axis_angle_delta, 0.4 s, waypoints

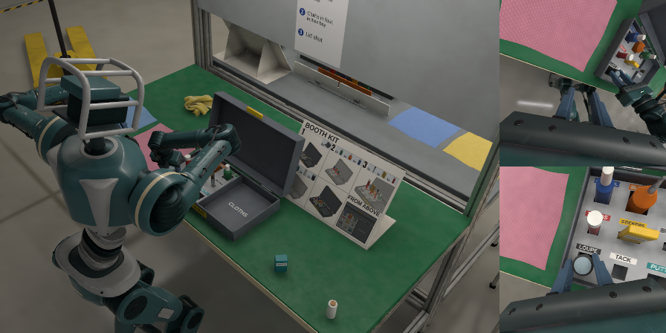R 393 134 871, 37 15 -92, 35 -94 -1, 35. L 342 337 984, 7 -47 -88, 14 -87 47, 30. Base. Camera -535 -973 2094, 60 47 -65, 63 -78 1

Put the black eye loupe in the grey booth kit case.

right position: 0.0 0.1 -0.7; rotation: -0.12 0.98 0.14 0.2; gripper: 3.1
left position: 0.0 0.0 0.0; rotation: 0.86 -0.49 -0.13 0.2
base: 0.0 0.0 0.0
